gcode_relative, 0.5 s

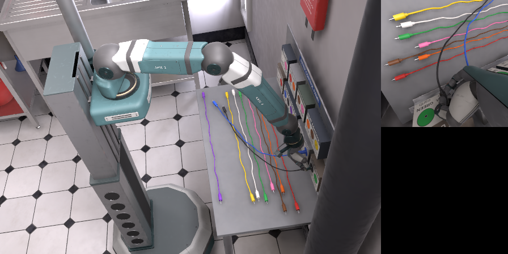R 674 -214 110, 49 -62 -62, -11 66 -74, 1, tips 19 35 107, 19 58 108, 7 45 64. Camera 324 -976 1359, -4 64 -76, 99 -9 -13

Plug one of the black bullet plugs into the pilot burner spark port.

G91 G1 X11.2 Y-1.3 Z0.5 A-0.1 B2.2 C2.1 S0.0
